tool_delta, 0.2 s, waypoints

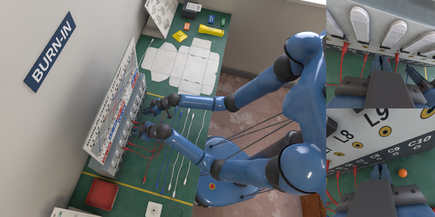R -82 1225 556, -74 68 -2, 25 31 92, 11. L -125 1138 398, -67 70 25, 27 -9 96, 11. Base. Camera 2066, 2 90 43, 100 -2 0

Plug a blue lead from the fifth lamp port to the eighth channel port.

R502500501500500500489 L502500502500500500489 B500500500
